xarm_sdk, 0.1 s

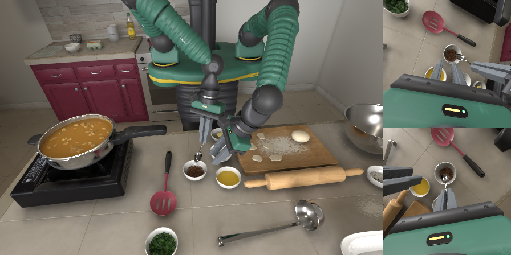R 458 -57 128, 22 -14 -97, -57 -82 -1, 6. L 559 -31 134, -17 -45 -87, -97 -6 22, 26. Base. Camera 1044 -106 626, -80 1 -60, 5 100 -5
right.set_servo_cartesian([458.5, -56.9, 127.9, -179.7, -15.0, -35.1])
right.set_gripper_position(47)
left.set_servo_cartesian([559.1, -30.8, 133.9, 165.8, -25.5, -80.1])
left.set_gripper_position(201)
base.move(0.0, 0.0, 0.0)

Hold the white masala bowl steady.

right.set_servo_cartesian([458.5, -56.8, 127.9, -179.7, -15.0, -35.1])
right.set_gripper_position(0)
left.set_servo_cartesian([559.7, -58.4, 121.2, 166.2, -27.0, -83.8])
base.move(-0.1, 0.1, 0.0)
